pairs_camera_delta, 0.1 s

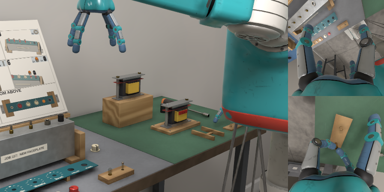R 336 89 1499, -3 97 25, -29 -25 92, 5, tips 0 -9 111, 88 0 115, 0 10 111, -89 0 115. L -113 -119 973, -3 97 25, 49 -20 85, 126, tips 0 73 123, 73 0 123, 0 -73 123, -73 0 123. Base. Camera 1324, 3 -97 -25

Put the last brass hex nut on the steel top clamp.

R: position x=-2 y=-15 z=-4 rotation rx=+0.0 ry=-0.5 rz=-0.1 grip=-4 thumb thumb_x=+0 thumb_y=+2 thumb_z=-1 index index_x=+0 index_y=+0 index_z=+0 middle middle_x=+0 middle_y=-3 middle_z=-2 ring ring_x=+0 ring_y=+0 ring_z=+0 | L: position x=+0 y=+0 z=+0 | base forward=+0 left=+0 turn_left=+0.0
